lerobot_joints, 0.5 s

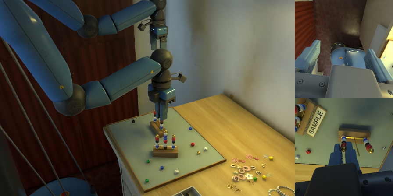R joints -7 11 96 0 -106 168, 496 -165 99, 0 0 -100, -32 95 0, 11. L joints -1 38 70 0 -108 1, 645 204 197, 0 0 -100, 0 -100 0, 94. Torso joints 704. Base. Camera 141 -957 695, 30 80 -51, 93 -37 -3
{"right_j1.pos": -6.9, "right_j2.pos": 10.7, "right_j3.pos": 95.6, "right_j4.pos": 0.0, "right_j5.pos": -106.3, "right_j6.pos": 168.0, "right_grip.pos": 12, "left_j1.pos": -1.2, "left_j2.pos": 38.0, "left_j3.pos": 70.4, "left_j4.pos": 0.0, "left_j5.pos": -108.4, "left_j6.pos": 1.2, "left_grip.pos": 100, "t1.pos": 704.4, "forward.pos": 0.0, "left.pos": 0.0, "turn_left.pos": 0.0}

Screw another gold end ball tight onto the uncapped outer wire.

{"right_j1.pos": -6.9, "right_j2.pos": 10.7, "right_j3.pos": 95.5, "right_j4.pos": 0.0, "right_j5.pos": -106.2, "right_j6.pos": 166.9, "right_grip.pos": 18, "left_j1.pos": -1.2, "left_j2.pos": 38.0, "left_j3.pos": 70.4, "left_j4.pos": 0.0, "left_j5.pos": -108.4, "left_j6.pos": 1.2, "left_grip.pos": 100, "t1.pos": 704.4, "forward.pos": 0.0, "left.pos": 0.0, "turn_left.pos": 0.0}
